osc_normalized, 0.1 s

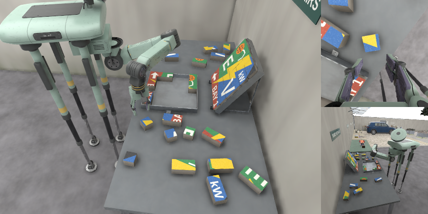R 357 -361 96, 0 1 -100, -96 -27 0, 61. Base. Camera 373 -1123 858, 8 70 -71, 99 -13 -2

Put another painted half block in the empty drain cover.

[-0.049, -0.165, 0.000, 0.001, 0.011, 0.160, -0.01, 0.000, 0.000, 0.000]
